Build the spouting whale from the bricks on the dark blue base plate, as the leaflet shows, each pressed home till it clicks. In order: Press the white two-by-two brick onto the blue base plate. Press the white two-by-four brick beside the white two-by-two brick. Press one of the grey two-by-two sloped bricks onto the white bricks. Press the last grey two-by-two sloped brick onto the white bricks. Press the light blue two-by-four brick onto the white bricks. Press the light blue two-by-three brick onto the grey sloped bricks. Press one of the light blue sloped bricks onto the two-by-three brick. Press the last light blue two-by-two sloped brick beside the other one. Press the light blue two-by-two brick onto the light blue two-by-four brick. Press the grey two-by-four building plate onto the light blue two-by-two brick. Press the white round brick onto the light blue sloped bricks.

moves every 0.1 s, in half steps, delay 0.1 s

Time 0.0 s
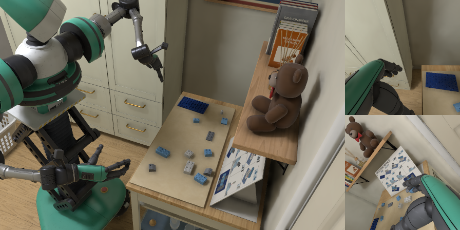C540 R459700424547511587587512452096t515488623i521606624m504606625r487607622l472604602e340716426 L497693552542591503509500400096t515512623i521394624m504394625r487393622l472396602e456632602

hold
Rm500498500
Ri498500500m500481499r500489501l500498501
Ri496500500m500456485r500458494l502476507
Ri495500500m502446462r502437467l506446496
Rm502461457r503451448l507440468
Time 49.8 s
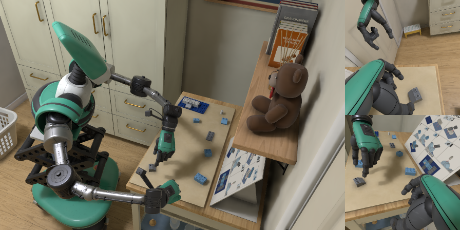C540 R502741412474589538581499559036t515512624i515582626m506543574r490540566l478539559e419712404 L495745462469595497489500599035t515488624i515418626m507456574r490460566l478461559e471719559

hold
R500500500
hold
L500502500t500498500i500501499
L497520501t500495500i500504499e503502508
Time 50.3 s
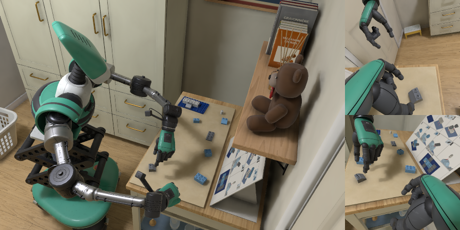C540 R502742411473589537580499560036t515512624i515582626m506543574r490540566l478539559e420712405 L495745461469595497490500599035t515488624i515418626m507456574r490460566l478461559e471719559

L492544498i500505500e504504513
L489552499500502500500t500496500i500505500e506504514
L487546498t500496500i500504500e504504513
L489534499i500504500e503502511
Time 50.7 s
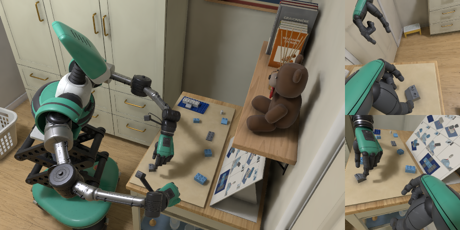C540 R502742411473589537580499560036t515512624i515582626m506543574r490540566l478539559e420713405 L494754461469595497491500600027t515483624i516424625m507456574r490460566l478461559e472720562

L491520500t500497500i500504500e503498508
L495510502t500497500i500504500
Lt500496500i500504500
L500500500t500496500
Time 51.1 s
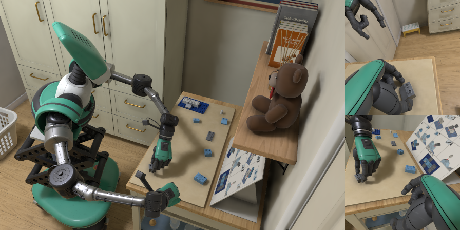C540 R502742411473589537580499560036t515512624i515582626m506543574r490540566l478539559e420713405 L492758461469595497491500600021t515479624i516429625m507456574r490460566l478461559e472720563

Lt499496500i499503500
Lt499496500i499504500
Lt500496500
Lt501489497i502511497r500500499
Lt503473491i505526491m500500497r500500497l501499498
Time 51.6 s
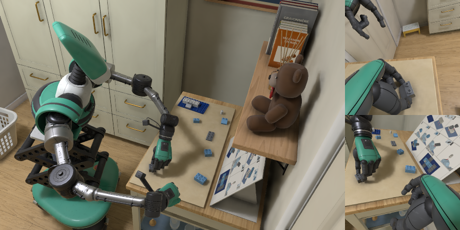C540 R502742411473589537580499560036t515512624i515582626m506543574r490540566l478539559e420713405 L492758461469595497491500600016t515475624i515432625m507456574r490460566l478461559e472720563

Lt505460482i507538481
L503486508500498500500i506538481m500500497r500500497l501499497e503486511
L509468518500494500500t505460482i505539480m500500497r500500497e510470523
L521458547500488500500m500500497l500500498e515468553
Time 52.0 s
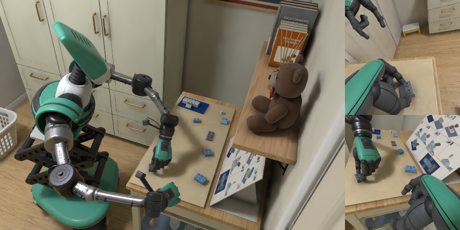C540 R502742411473589537580499560036t515512624i515582626m506543574r490540566l478539559e420712405 L493756462469595497490500599013t515473624i516433625m507456570r490460562l479460556e473717565

L531460575499482502500m500500497r500500497l500500498e519478582
L539464594499480502500
L539472599499478502500t506461481m500500497r500499497l500499498
L541476600500478500500
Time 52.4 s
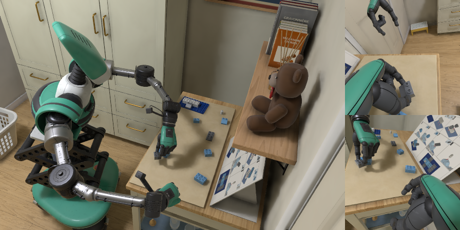C540 R502742411473589537580499560036t515512624i515582626m506543574r490540566l478539559e420713405 L499748478470595492477501597013t514472624i516433625m507456567r490460559l479460554e476713584

L540480602502478501500m500500497r500499498l500499498
L540484602502478501500
L540486602501476503500
L542488602501476503500m500499499r499499499l500499499
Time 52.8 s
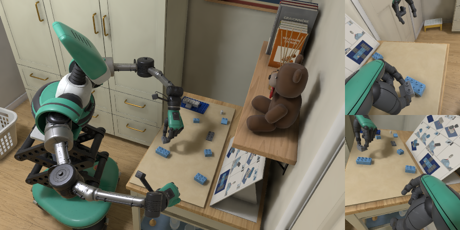C540 R502742411473589537580499560036t515512624i515582626m506543574r490540566l478539559e420713405 L508744499472595487460501592012t515472624i516433625m507456564r490459557l478459552e473713603

L542490602500478500500
L541492600500478500500e471494569
L541492600502478501500e470492563
L540494602502478501500e468494558
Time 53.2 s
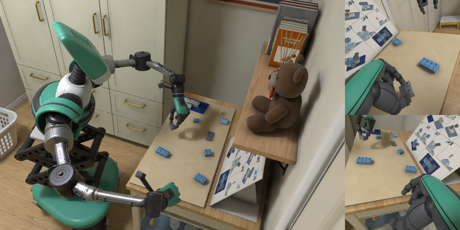C540 R502742411473589537580499560036t515512624i515582626m506543574r490540566l478539559e420712405 L517742520474595482445501583013t515472624i516433625m507455563r490458556l478458551e467713618

L540496602500478500500e467498555
R500498500 L540496602500476500500e467498551
L540500602499476502500e468500544
L541500600500476500500e469498538
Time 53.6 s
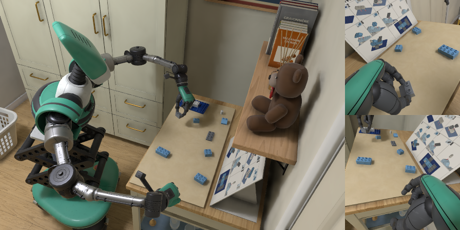C540 R502742411473589537580499560036t515512624i515582626m506543574r490540566l478539559e420713405 L525741542477595477431501573013t515472624i516433625m507455563r490458556l478458551e460713629

L541502600500478500500e472498533
L540504602500478500500
L540508602502476501500
L541510600502476501500
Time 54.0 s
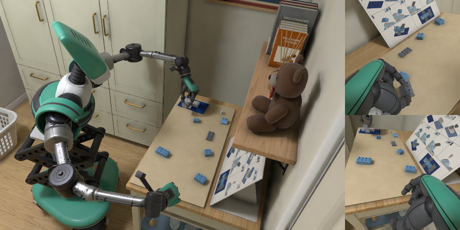C540 R502742411473589537580499560036t515512624i515582626m506543574r490540566l478539559e420713405 L534742563481594473420501560013t515472624i516433625m507455563r490458556l478458551e453713636

L539516599500478500500
L538526596500478500500
L537536591500478500500e485504512
L525542565500484500500
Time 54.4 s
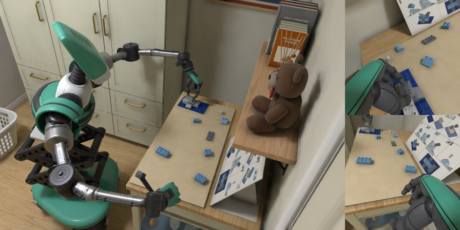C540 R502742411473589537580499560036t515512624i515582626m506543574r490540566l478539559e420712405 L542747584485594470411501546013t515472624i516433625m507455563r490458556l478458551e450714639

L513536531
L503524508
L500508500
L498502499501498498500
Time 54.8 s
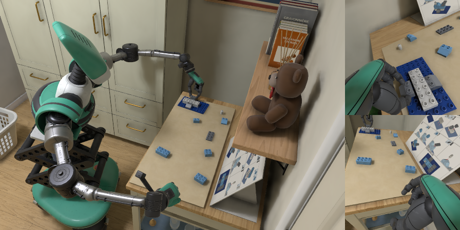C540 R502742411473589537580499560036t515512624i515582626m506543574r490540566l478539559e420712405 L545753590487594469409501542013t515472624i516433625m507455563r490458556l478458551e449716639

Lt507462482r500499500
hold
hold
L499502497503500499500
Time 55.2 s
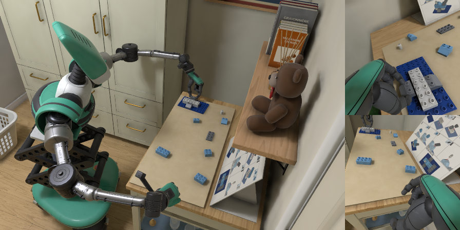C540 R502742411473589537580499560036t515512624i515582626m506543574r490540566l478539559e420712405 L545753590488594469409501541013t517472624i516433625m507455563r490457556l478458551e449716640

L496508494504498497500
L496510494504498497500
L499510497
Lt503461482
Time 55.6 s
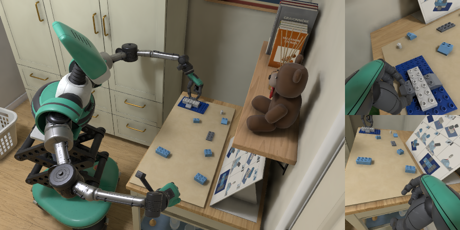C540 R502742411473589537580499560036t515512624i515582626m506543574r490540566l478539559e420712405 L545755589489595471408502540013t518472624i516433625m507455563r490457556l478458551e448716640

L500504500
hold
hold
L499504497500516500500
L500504496499528502500
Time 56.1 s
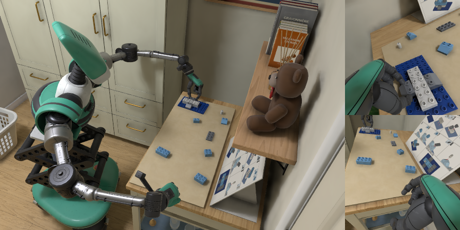C540 R502742411473589537580499560036t515512624i515582626m506543574r490540566l478539559e420712405 L545755589489595472409502541013t518472624i516433625m507455563r490457556l478458551e449716640

L501504494501522503500t502461482
L502502496
L501502498500496500500
L498502499500490500500
